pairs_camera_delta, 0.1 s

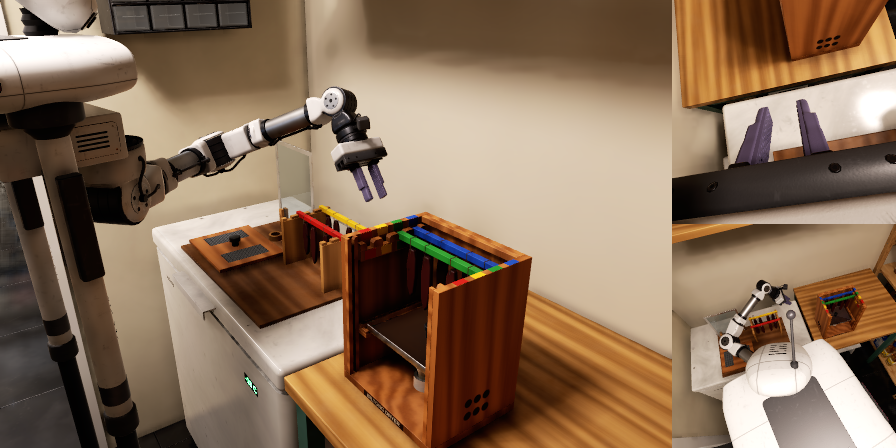R 84 -65 1170, 35 92 -18, -84 22 -50, 27. Base. Camera 1504, -3 -92 -38

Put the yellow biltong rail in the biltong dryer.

position x=-16 y=-1 z=+52 rotation rx=+0.1 ry=-0.1 rz=+0.1 | base forward=+0 left=+0 turn_left=+0.0
